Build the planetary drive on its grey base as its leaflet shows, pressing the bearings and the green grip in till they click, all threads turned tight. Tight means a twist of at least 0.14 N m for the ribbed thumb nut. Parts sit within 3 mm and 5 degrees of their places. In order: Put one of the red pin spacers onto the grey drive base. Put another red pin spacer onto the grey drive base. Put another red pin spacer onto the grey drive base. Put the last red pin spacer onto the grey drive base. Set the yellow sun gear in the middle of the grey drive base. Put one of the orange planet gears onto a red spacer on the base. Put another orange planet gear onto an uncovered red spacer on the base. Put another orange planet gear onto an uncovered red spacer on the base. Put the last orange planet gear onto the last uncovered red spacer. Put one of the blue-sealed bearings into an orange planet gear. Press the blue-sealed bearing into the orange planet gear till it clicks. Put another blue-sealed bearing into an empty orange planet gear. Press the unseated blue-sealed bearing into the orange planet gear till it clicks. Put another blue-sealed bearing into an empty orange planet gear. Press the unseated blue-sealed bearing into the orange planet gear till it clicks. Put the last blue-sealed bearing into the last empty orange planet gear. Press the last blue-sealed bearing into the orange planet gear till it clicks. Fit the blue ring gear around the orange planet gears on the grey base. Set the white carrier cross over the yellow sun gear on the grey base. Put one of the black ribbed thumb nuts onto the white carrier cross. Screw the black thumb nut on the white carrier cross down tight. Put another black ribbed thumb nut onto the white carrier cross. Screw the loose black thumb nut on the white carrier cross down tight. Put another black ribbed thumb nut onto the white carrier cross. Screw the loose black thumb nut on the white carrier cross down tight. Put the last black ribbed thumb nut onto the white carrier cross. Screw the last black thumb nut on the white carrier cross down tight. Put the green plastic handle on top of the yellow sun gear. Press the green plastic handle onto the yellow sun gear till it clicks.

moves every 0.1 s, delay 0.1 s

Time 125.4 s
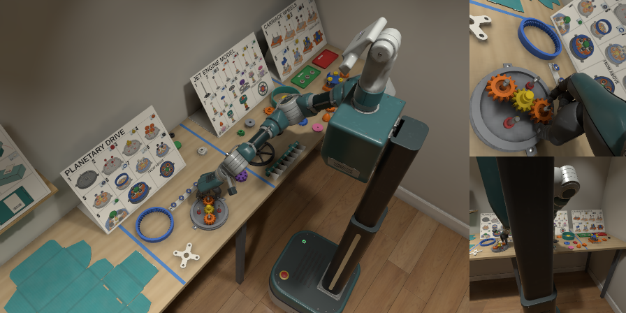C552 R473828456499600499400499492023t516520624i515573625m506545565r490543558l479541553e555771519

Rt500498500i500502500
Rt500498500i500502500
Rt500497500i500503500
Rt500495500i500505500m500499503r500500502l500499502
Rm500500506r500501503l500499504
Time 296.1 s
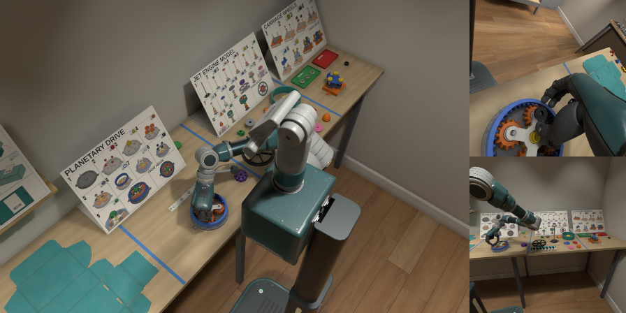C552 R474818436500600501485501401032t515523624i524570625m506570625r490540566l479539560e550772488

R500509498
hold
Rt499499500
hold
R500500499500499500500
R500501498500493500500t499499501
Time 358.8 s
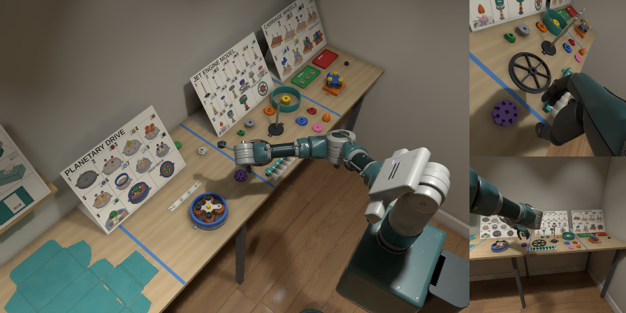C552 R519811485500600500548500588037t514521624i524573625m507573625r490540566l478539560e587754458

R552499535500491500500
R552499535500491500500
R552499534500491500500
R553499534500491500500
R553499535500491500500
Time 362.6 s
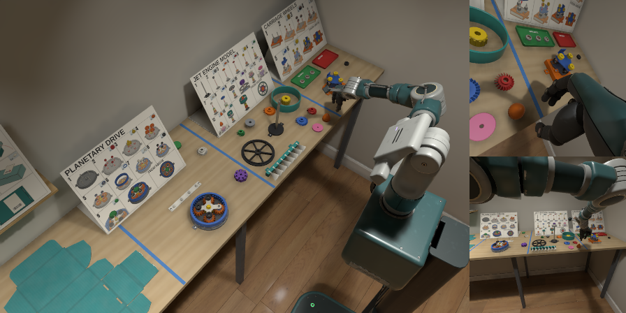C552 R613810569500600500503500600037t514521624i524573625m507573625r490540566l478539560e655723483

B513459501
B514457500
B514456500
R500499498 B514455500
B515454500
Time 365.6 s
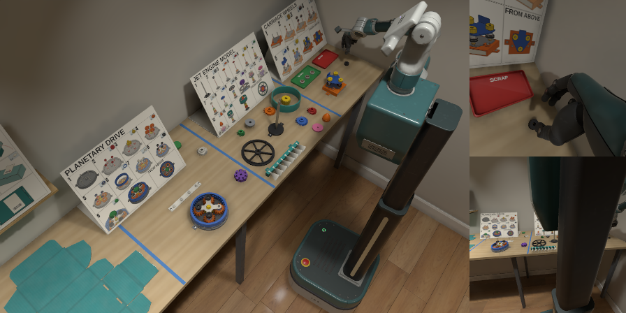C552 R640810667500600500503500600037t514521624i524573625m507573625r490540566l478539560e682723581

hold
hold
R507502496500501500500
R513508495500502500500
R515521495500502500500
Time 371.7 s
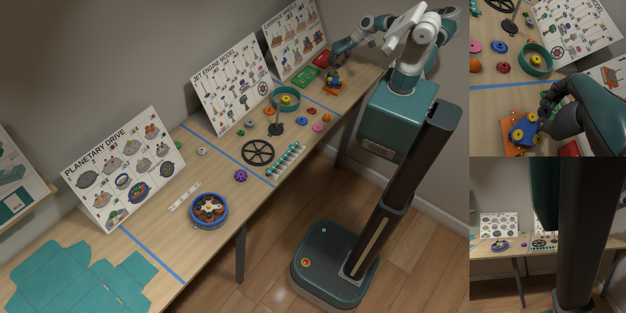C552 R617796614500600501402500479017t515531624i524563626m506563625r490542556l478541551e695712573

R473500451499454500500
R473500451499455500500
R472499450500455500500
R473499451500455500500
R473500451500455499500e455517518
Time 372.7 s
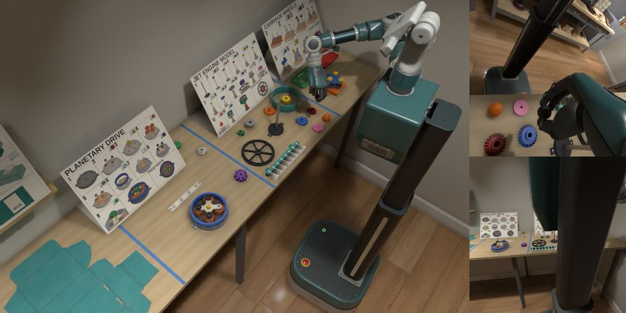C552 R587796563500600500533500406017t515531624i524563626m506563625r490542556l478541551e653730590

R473500450500455500500e427512493
R473500450500456500500e426508486
R472499449500459500500e426504479
R471499447500463500500e425495472
R473500449500472500500e432484470
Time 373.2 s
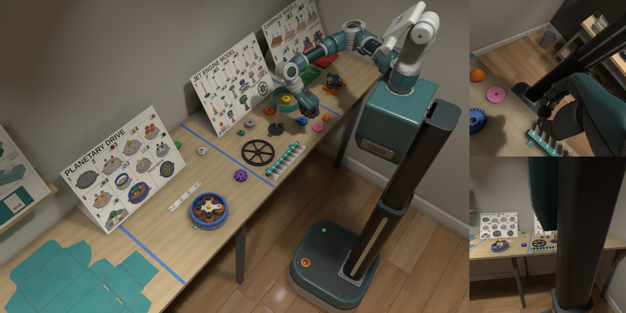C552 R574796539500600500589500454017t515531624i524563626m506563625r490542556l478541551e614735585

R476500455500482500500e446488470
R482500467500491500500e466497477
R489499478
R495499489
hold
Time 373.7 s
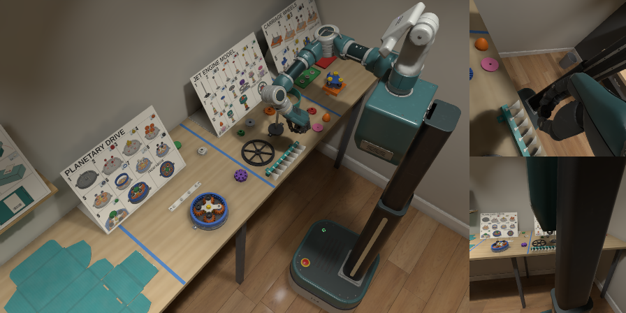C552 R560796516501600500600499490017t515531624i524563626m506563625r490542556l478541551e588731571

R500500498
hold
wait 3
R501500499
hold
hold
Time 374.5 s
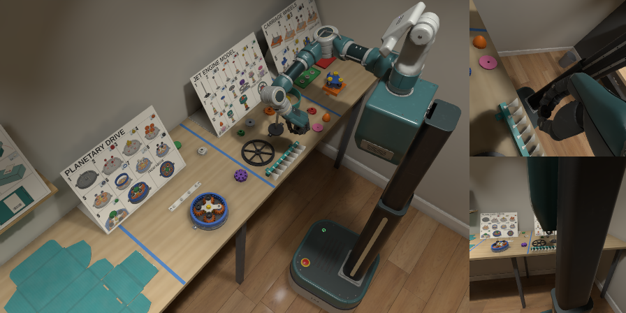C552 R560796516500600500599500490017t515531624i524563626m506563625r490542556l478541551e588732571

hold
B500502500
R500500499 B502507500
B504516500
B507526500
B509535500
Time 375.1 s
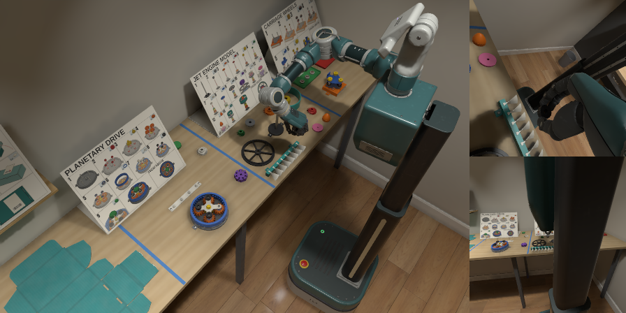C552 R557796513500600500599500490017t515531624i524563626m506563625r490542556l478541551e586732568

Rt501516495m500494498r500501499 B511542500
B513548500
B514553500
B515558500
B516562501
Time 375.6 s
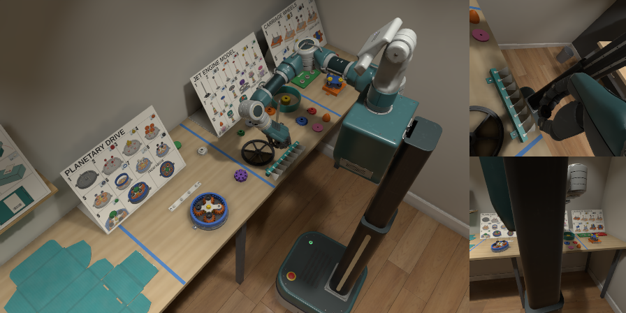C552 R540796498500600500599500490017t514531624i524563626m506563625r490543556l478541551e568732552

B517564501
R500500498 B517565500
B517565500
B517564500
B516561500
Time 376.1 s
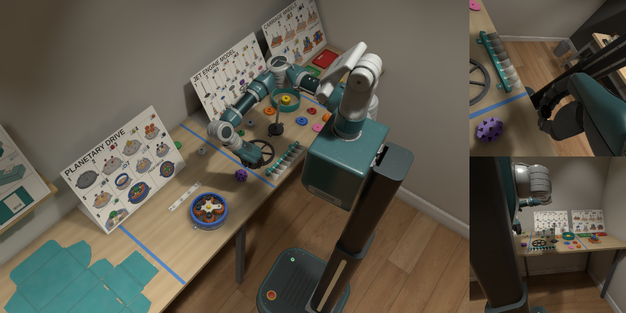C552 R511796471500600500599500490017t514531624i524563626m506563625r490543556l478541551e541732528

Rt503516495 B514556500
B513551500
B512545500
B510539500
B508531500
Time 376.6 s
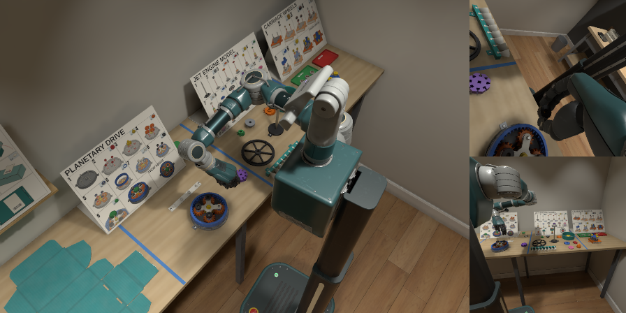C552 R489796451500600500599500490017t514531624i524563626m506563625r490543556l478541551e519732508

B506522500
B504513500
hold
hold
hold
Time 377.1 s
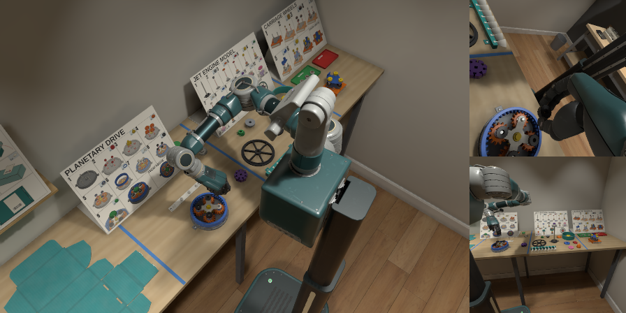C552 R482796445501600500599499490017t514531624i524563626m506563625r490543556l478541551e510732501

hold
hold
R499501497 B500500500
R499505497
R499511496
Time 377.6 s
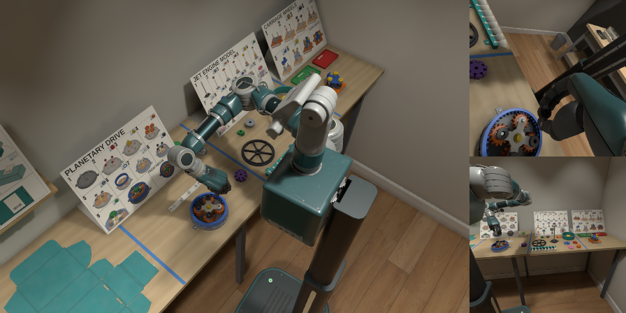C552 R483797446500600500599500490017t514531624i524563626m506563625r490543556l478541551e511732501

R499521496
R500530497
R500535498
R500534498
R501526498e499510495
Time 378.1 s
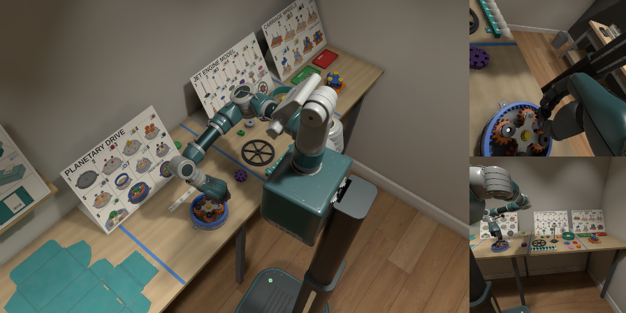C552 R482811445501600500599499490017t514531624i524563626m506563625r490543556l478541551e510739498

R501517499
R500508499
hold
hold
hold
R501501500499500500500t504516495
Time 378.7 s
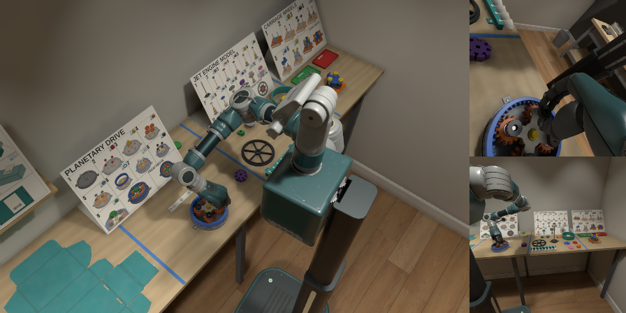C552 R482817445500600500599500490017t514531624i524563626m506563625r490543556l478541551e510743496

R502503501498500500500
R502503501498500500500
hold
hold
hold
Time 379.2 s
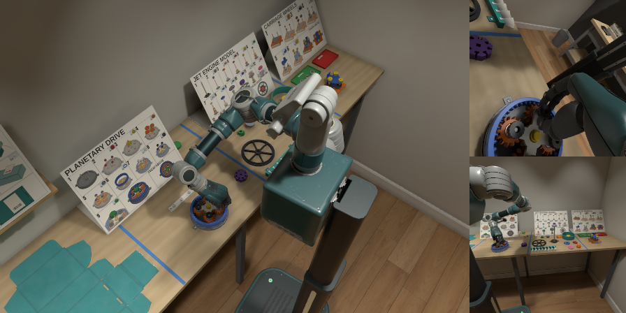C552 R483818446500600498599499490017t516531624i524563626m506563625r490543556l478541551e511743497

hold
Rt501516495i499491497
R501501499
R501503499
R500504499
R500504499
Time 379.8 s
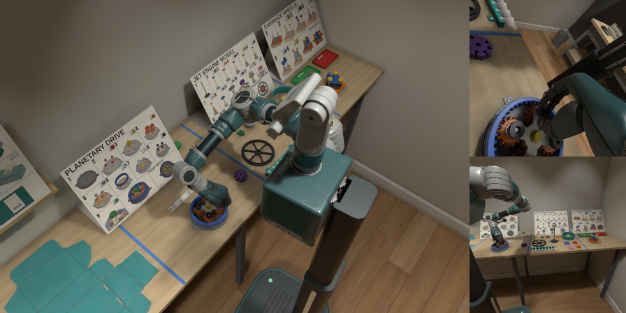C552 R483819446500600498599499490017t515531624i524563625m506563625r490543556l478541551e511744497

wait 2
Rt502514495m499492496
hold
R500500499500501500500t502518494i498490497m500490496
R500499499500508500500t503524491i497487495m500487495
R500499499500519500500i497486495
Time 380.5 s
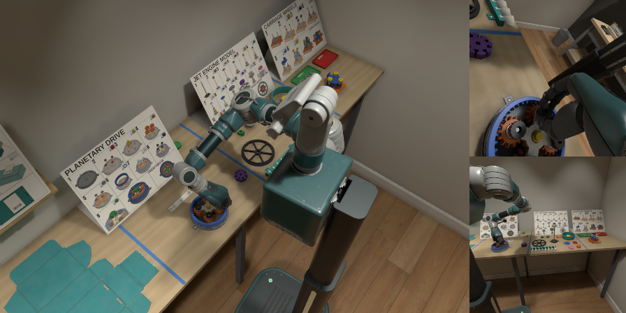C552 R483820445501600498599499488016t515532623i524563625m506564625r490543556l478541551e511745497

R501500499500533500500t504525490m499486494
R502500499500544500500e531505521
R502499498500549500500
R502499498500550500500
R502500498500550500500e543502521
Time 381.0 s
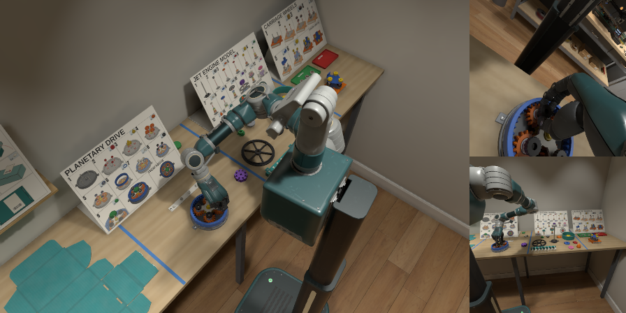C552 R483820446499600498567499426016t515532624i524563625m505563625r490543556l478541551e524747505

R502500497500550500500
R501500497500550500500
R501500497500550500500t503524490
R501499497500548501500e536495510
R501499497500545501500t502522492i498488496m500489495e534502505
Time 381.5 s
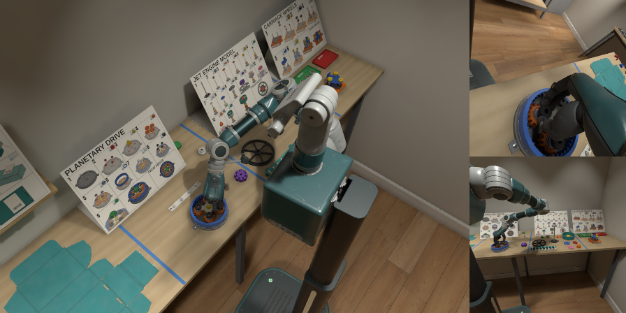C552 R484820446498600500481500402016t515532624i524563625m505563625r490543556l478541551e546747514

R500499497500537500500t501510497i499494498m500495498e530512500
R500499497500528500500t501500500i500501500m500501500
R500499497500511500500t500499500
R500499498500493500500t501499500i500502500m500502500
R500500499500476500500t501499500i500503500m500502500e481486503
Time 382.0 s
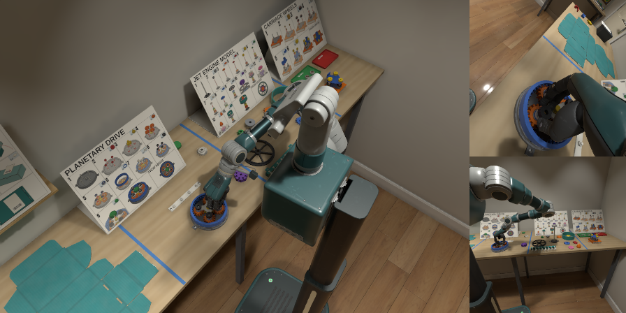C552 R484820445498600501440499420020t515529624i524564625m505564625r490543556l478541551e559751515

R500501500500465500500t501498500i500504500m500504500
R499500500500459500500t500494500i500505500m501506500r500498504l500499502
R500499499500456500500i500504500m501504500r500499504l501498505
R500499499500453500500t499497500r500498507l500499504
R500500499500452500500r500500504e460501486
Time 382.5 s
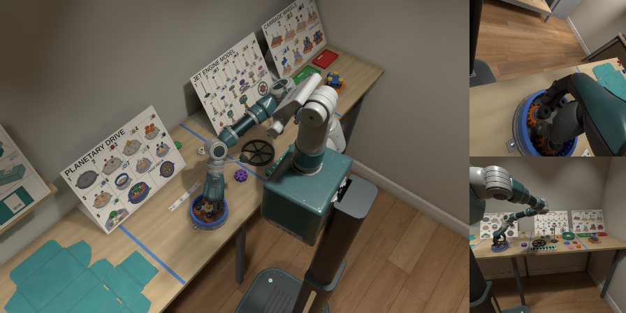C552 R483820446498600500496499400030t515524624i524569625m506570625r490542559l478540553e545747514

R499499500500458500500r500500503l500500502
R499499500500469500500r500500502
R500500499500480500500r500500502
Rr500500502l500500502
R501500499r500500502
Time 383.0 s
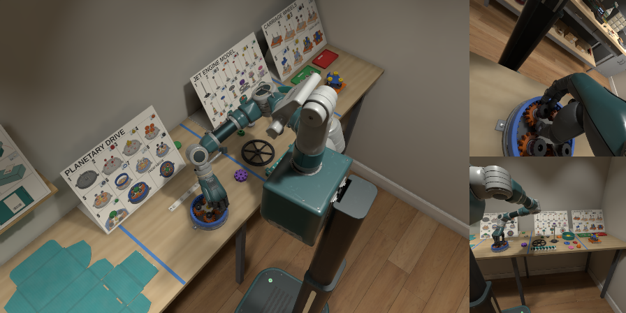C552 R483820446498600497558499419031t515523624i524570625m506570625r490541564l478540557e529747508

Rr500499501
Rr500499501l501500501
R501500496501500499500
R504499492502500499500
R508499490502500499500l500499501
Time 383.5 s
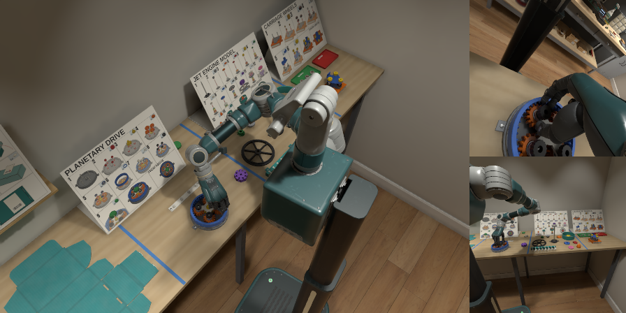C552 R484820445499600498559499419031t515523624i524570625m506570625r490540566l479540559e529747508

R513499493
R517499493e506497505
R519500487t502506500
R515500479t502511499
R506500473t500515499
